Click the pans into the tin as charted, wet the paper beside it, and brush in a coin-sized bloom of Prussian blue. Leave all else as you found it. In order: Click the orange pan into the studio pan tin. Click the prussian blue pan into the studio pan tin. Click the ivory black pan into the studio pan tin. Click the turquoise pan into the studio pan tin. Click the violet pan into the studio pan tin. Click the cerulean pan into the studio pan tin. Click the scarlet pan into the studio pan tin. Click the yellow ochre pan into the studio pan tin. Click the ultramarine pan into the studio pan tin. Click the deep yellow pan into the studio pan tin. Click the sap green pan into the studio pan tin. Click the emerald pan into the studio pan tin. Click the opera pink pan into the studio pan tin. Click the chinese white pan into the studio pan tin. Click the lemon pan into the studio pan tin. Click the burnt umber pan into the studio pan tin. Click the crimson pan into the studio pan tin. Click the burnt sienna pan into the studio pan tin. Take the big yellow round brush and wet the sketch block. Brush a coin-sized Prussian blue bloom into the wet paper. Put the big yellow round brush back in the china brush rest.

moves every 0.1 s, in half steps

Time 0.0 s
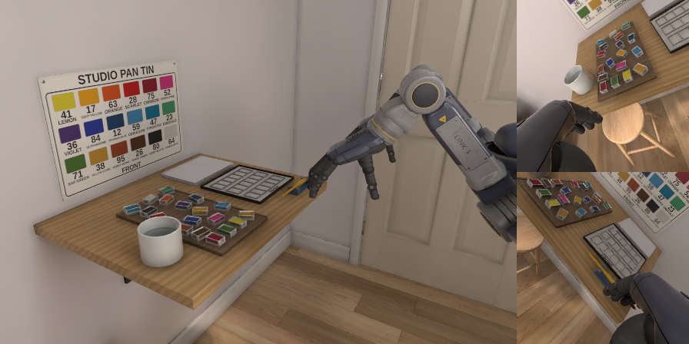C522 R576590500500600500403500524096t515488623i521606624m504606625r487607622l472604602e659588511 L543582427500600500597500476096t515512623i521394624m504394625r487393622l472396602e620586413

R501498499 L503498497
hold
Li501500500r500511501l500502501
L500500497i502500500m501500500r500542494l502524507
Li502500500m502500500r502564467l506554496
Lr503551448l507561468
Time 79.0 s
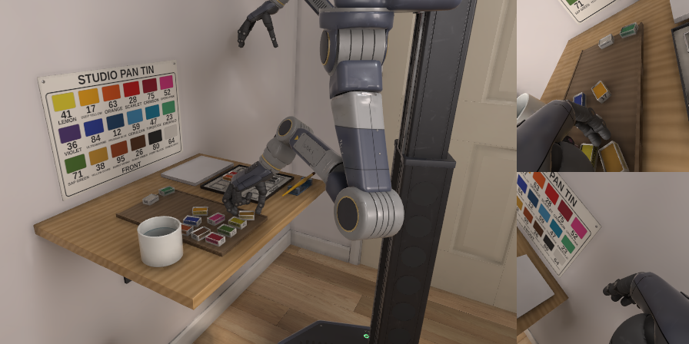C522 R499523593500600500402500518096t515488623i521606624m504606625r487607622l472604602e581520610 L492616472498600500600502501044t515483624i524424625m507424625r490460566l479461560e548580399

L501508499
hold
hold
hold
Lt500495500i500505500m500504500
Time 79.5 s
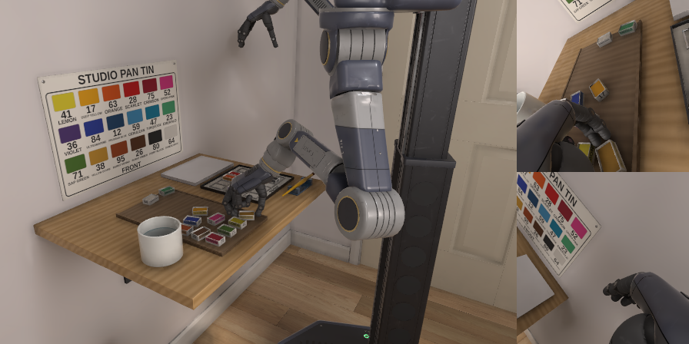C522 R499523593500600500402500518096t515488623i521606624m504606625r487607622l472604602e581520610 L492618472498600500600502501044t515483624i524424625m507424625r490460566l479461560e548580399

hold
Lt500495500i500505500m500504500
Lt500501500i499500500m500504500
Lt501495500i499502500m500502500
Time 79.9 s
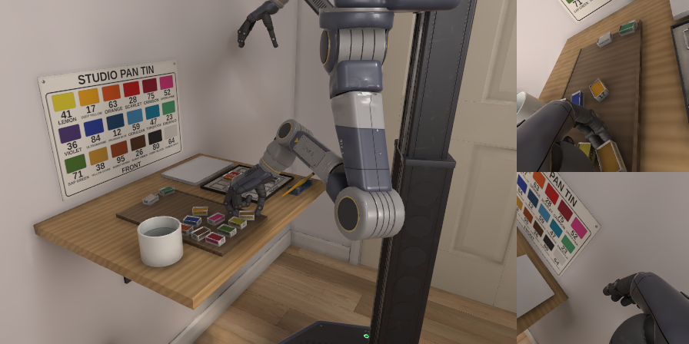C522 R499523593500600500402500518096t515488623i521606624m504606625r487607622l472604602e581520610 L492618472498600500600502501038t515481624i523428625m507428625r490460566l479461560e548580399

Lt501484497i499508498m499506498r500500497l500500498
Lt502473493i499513497m499510496l501500497
Lt502472492i499514497m499512496r500500497
L503494497t503471492i499515497m500513496r500500497l501499497
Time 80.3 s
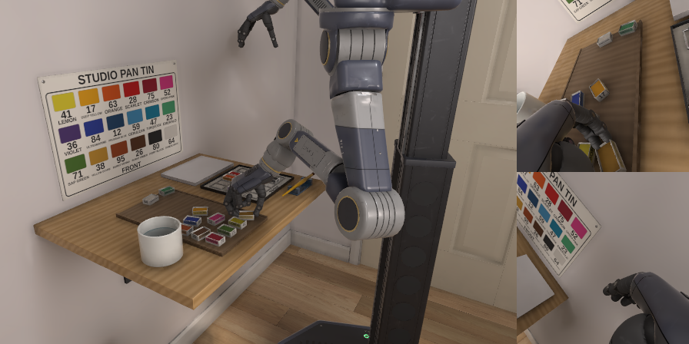C522 R499523593500600500402500518096t515488623i521606624m504606625r487607622l472604602e581520610 L492618472498600500600502501034t515478624i523429625m506429625r490460563l479461557e548580399

L503484497r500500497
L503472503i498515496r500500497l500500498
L504462514500504500500i498515496r500500497l500500498
L508464531499512501500
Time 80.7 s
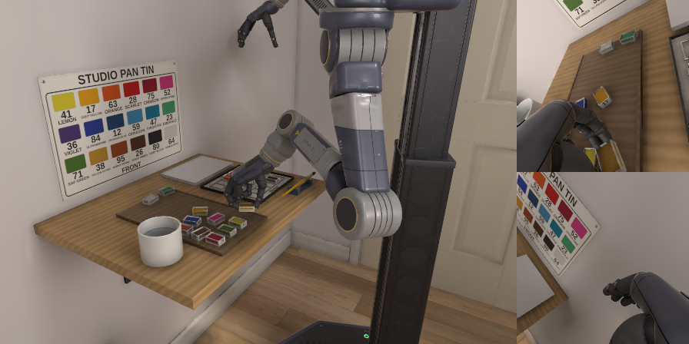C522 R499523593500600500402500518096t515488623i521606624m504606625r487607622l472604602e581520610 L492612473498600500600502500034t515478624i523429626m507429625r490460560l479460554e548581402

L512474550499520501500r500499497l500499498
L514484569500528500500e483520549
L517492584500534500500e484520558
L519496594500536500500r500499499l500499498
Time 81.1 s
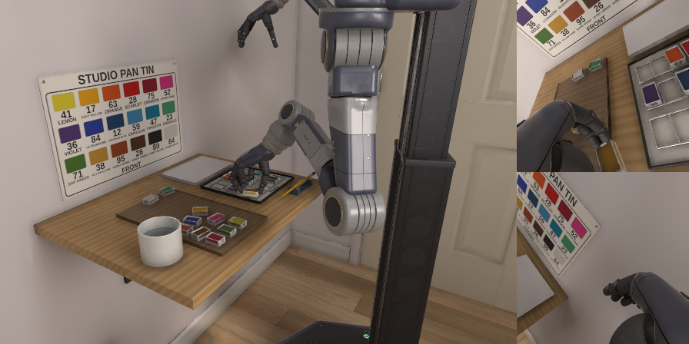C522 R499523593500600500402500518096t515488623i521606624m504606625r487607622l472604602e581520610 L495609491498600500597502476034t515478624i523429626m507429625r490459557l479459552e545586412

L519500594501536499500
L518504588503536500500
L516508576501530501500t503472491r499499499
L512512556501522501500
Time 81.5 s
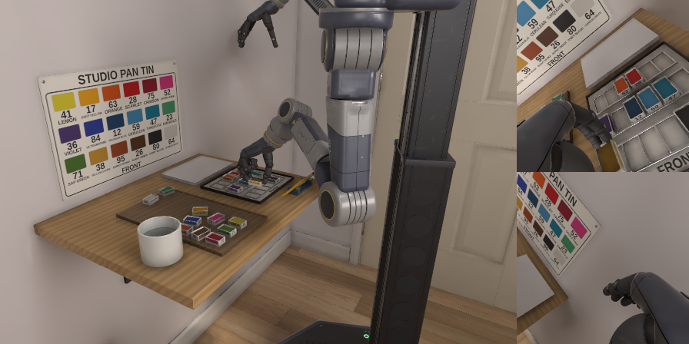C522 R499523593500600500402500518096t515488623i521606624m504606625r487607622l472604602e581520610 L499610510498600500589502454034t515478624i523429626m507429625r490458556l478459551e545589426

L509520535503516500500
L505520518
L502510504500502500500
L501500499
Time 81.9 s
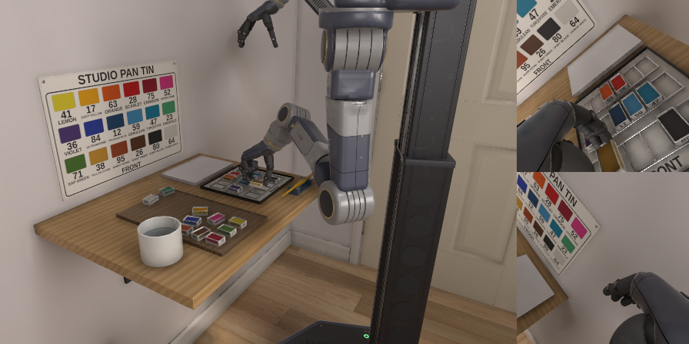C522 R499523593500600500402500518096t515488623i521606624m504606625r487607622l472604602e581520610 L499613513499600501586502449034t515478624i523429626m507429625r490458556l478459551e545589428

hold
hold
L501508499501502501500
L500518500
L500520497
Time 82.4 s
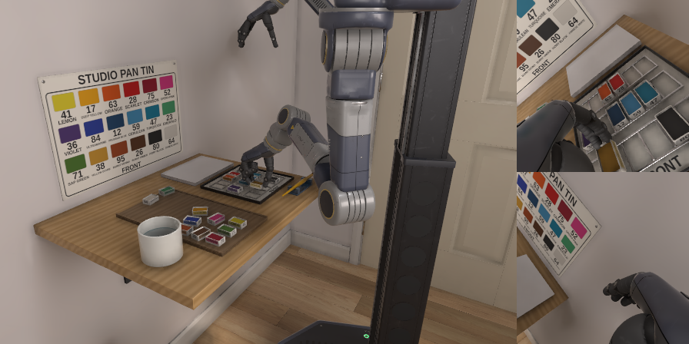C522 R499523593500600500402500518096t515488623i521606624m504606625r487607622l472604602e581520610 L499615514498600501585502448034t515478624i523429626m507429625r490458556l478459551e545589427

L500516497
L501512499
L501512499
L501514499
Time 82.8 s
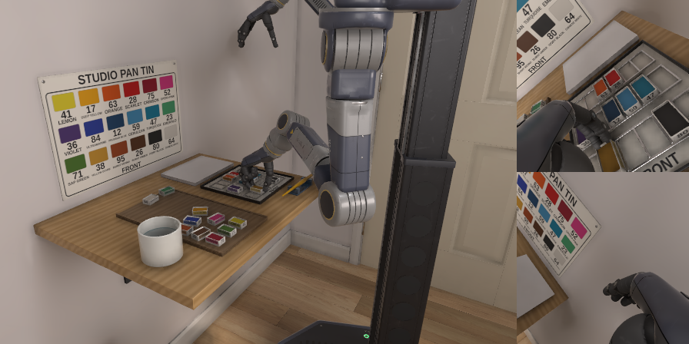C522 R499523593500600500402500518096t515488623i521606624m504606625r487607622l472604602e581520610 L499618514498600501585502448034t515478624i523429626m507429625r490458556l478459551e545589426

L501514499
L501518496
L501522496
L500522497
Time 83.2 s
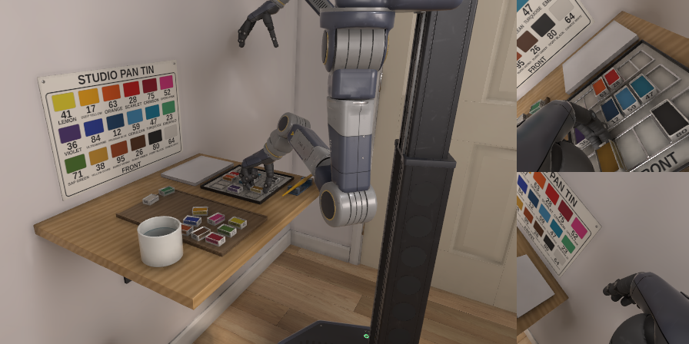C522 R500523593500600500402500518096t515488623i521606624m504606625r487607622l472604602e581520610 L499619514497600502585503448034t515479624i523430625m507430624r490458556l478459551e545588426

hold
hold
L501510496t502478495i499510498m499509498r500499500
L501500496t501492499i500503500m500503500
L503498497t500501500i500499500m500500499r500501500
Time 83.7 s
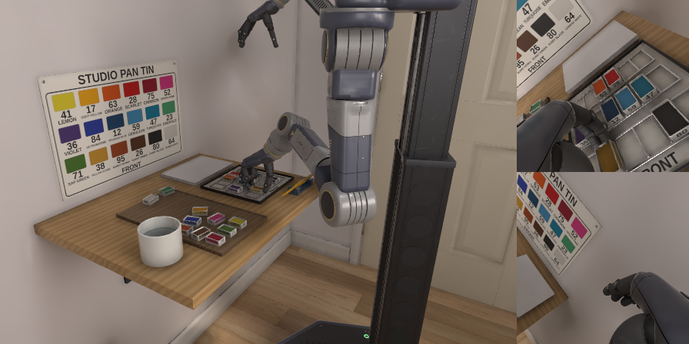C522 R500523593500600500402500518096t515488623i521606624m504606625r487607622l472604602e581520610 L499619514498600502586503448035t515479624i523429625m506429625r490457556l478458551e545589426

L503496497t500502500i500498500m500498500r500501500
L503494497t500503500i500497500m500497500
L503490497t500503500i500497500m500497500
L503480497
